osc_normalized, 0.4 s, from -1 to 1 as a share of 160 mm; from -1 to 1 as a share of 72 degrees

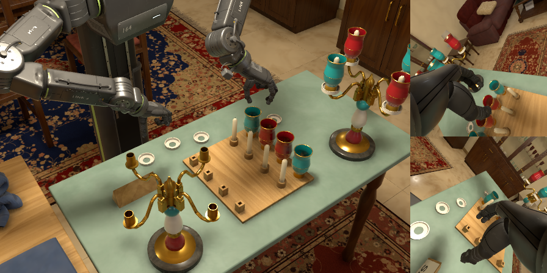R 348 -159 204, 6 0 -100, 5 100 1, 68, tips 12 -1 104, 20 80 105, 5 80 105, -9 34 55, -18 33 50. L 578 33 330, 3 2 -100, -70 -71 -4, 37, tips 12 -14 104, 20 -64 105, 5 -64 105, -8 -34 55, -18 -33 50. Base. Camera 1187 -771 1090, -53 52 -67, 70 71 -1

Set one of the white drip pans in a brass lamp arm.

[-0.291, 0.036, -0.485, -0.002, 0.027, -0.028, -0.70, 0.000, 0.000, 0.000, 0.000, 0.000, 0.000, 0.000, 0.000, 0.000, 0.000, 0.000, 0.000, 0.000, 0.000, 0.000, 0.000, 0.000, 0.000, 0.000, 0.000, 0.000, 0.07, 0.000, 0.000, 0.000, 0.000, 0.000, 0.000, 0.000, 0.000, 0.000, 0.000, 0.000, 0.000, 0.000, 0.000, 0.000, 0.000, 0.000, 0.000]
